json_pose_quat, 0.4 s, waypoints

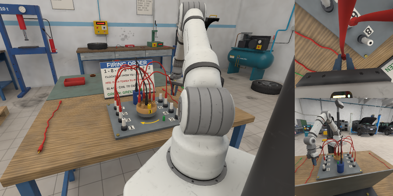R 419 -537 79, 10 -4 -99, 97 23 9, 13. Base. Camera -31 344 475, 56 -72 -40, -79 -61 0
{"arm": {"position": [0.419, -0.537, 0.079], "rotation": [0.051, 0.619, 0.783, 0.015], "gripper": 0.013}, "base": [0.000, 0.000, 0.000]}

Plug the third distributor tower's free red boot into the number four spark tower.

{"arm": {"position": [0.387, -0.487, 0.106], "rotation": [-0.043, 0.732, 0.666, 0.134], "gripper": 0.000}, "base": [0.000, 0.000, -0.001]}
